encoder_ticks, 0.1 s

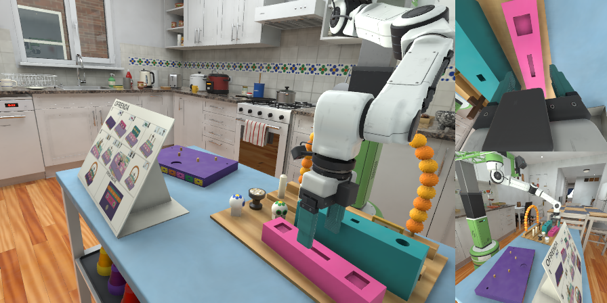R joints -49 78 119 48 -100 -60 -79, 878 224 96, 0 0 -100, 98 -19 0, 74. Torso joints 565. Base. Camera 1300 370 375, -69 -65 -30, -70 71 6
1489,2932,3404,2599,907,1365,1149,74,565,0,0,2048

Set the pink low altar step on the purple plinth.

1499,2908,3401,2568,913,1374,1164,74,565,0,0,2048
